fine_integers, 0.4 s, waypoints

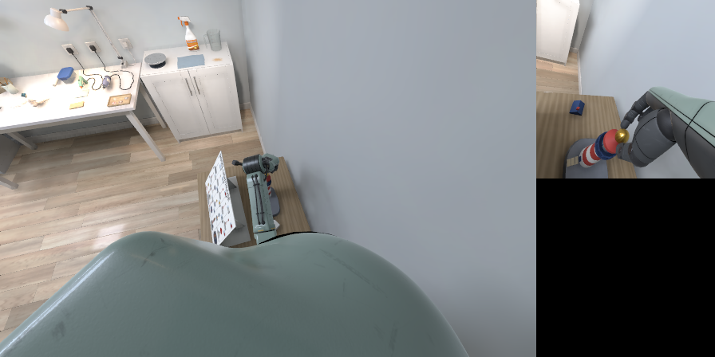R 514 351 1009, 0 0 -100, 99 14 0, 14, tips 15 34 148, 25 80 150, 9 54 79, -13 50 70. Base. Head 35 58. Camera 87 40 1803, 44 30 -85, 57 -82 0
51353,35104,100855,-20636,-23671,-41,1423,1478,3351,14837,2485,8014,14967,857,5354,7899,-1335,5010,7046,0,0,0,6105,10107

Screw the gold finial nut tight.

51368,35105,100868,-20629,-23671,-44,0,698,4945,14761,3451,6484,14778,857,5358,8115,-1337,4928,7373,-9,-1,1,6087,10107
